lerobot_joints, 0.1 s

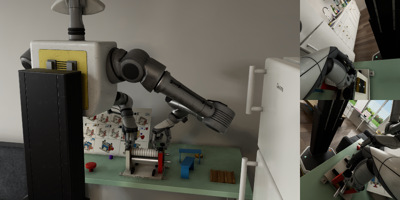R joints 20 57 -39 123 89 -78 -67, 405 -236 151, 0 -1 -100, -47 88 0, 30, tips 15 28 134, 26 73 135, 7 74 135, -11 44 71. L joints 38 20 -61 113 73 -83 -51, 372 -68 149, 0 0 -100, 71 70 0, 14, tips 16 -35 133, 26 -67 135, 6 -65 134, -11 -47 60. Torso joints 923. Base. Camera -944 -721 707, 91 37 -21, 38 -93 1
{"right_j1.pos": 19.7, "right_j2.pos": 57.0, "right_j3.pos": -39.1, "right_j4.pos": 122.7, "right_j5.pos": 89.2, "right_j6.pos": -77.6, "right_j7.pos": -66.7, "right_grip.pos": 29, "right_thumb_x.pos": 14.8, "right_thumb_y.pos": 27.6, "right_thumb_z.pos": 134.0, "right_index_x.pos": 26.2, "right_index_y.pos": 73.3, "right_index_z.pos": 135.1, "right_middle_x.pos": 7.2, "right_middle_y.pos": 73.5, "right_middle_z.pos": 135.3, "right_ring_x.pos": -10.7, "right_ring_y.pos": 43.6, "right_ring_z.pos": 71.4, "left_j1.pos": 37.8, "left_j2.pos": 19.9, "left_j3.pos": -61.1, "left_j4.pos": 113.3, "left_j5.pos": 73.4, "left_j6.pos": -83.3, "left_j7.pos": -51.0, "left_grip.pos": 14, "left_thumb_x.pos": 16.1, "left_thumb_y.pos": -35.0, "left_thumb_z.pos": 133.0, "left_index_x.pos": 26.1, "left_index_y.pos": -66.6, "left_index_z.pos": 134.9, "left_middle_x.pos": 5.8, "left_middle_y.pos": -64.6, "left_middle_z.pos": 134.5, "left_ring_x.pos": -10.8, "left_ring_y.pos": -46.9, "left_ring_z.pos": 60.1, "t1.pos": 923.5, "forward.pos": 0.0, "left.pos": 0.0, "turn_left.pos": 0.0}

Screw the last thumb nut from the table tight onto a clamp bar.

{"right_j1.pos": 19.7, "right_j2.pos": 57.0, "right_j3.pos": -39.0, "right_j4.pos": 122.9, "right_j5.pos": 89.3, "right_j6.pos": -77.6, "right_j7.pos": -66.6, "right_grip.pos": 24, "right_thumb_x.pos": 15.3, "right_thumb_y.pos": 30.6, "right_thumb_z.pos": 133.9, "right_index_x.pos": 25.2, "right_index_y.pos": 70.3, "right_index_z.pos": 135.1, "right_middle_x.pos": 7.2, "right_middle_y.pos": 69.5, "right_middle_z.pos": 135.3, "right_ring_x.pos": -10.6, "right_ring_y.pos": 43.5, "right_ring_z.pos": 71.5, "left_j1.pos": 38.0, "left_j2.pos": 19.9, "left_j3.pos": -61.3, "left_j4.pos": 113.6, "left_j5.pos": 73.7, "left_j6.pos": -83.7, "left_j7.pos": -51.1, "left_grip.pos": 0, "left_thumb_x.pos": 12.1, "left_thumb_y.pos": -71.0, "left_thumb_z.pos": 115.0, "left_index_x.pos": 21.7, "left_index_y.pos": -43.6, "left_index_z.pos": 124.9, "left_middle_x.pos": 5.9, "left_middle_y.pos": -49.9, "left_middle_z.pos": 127.4, "left_ring_x.pos": -10.8, "left_ring_y.pos": -46.2, "left_ring_z.pos": 60.4, "t1.pos": 923.6, "forward.pos": 0.0, "left.pos": 0.1, "turn_left.pos": 0.0}
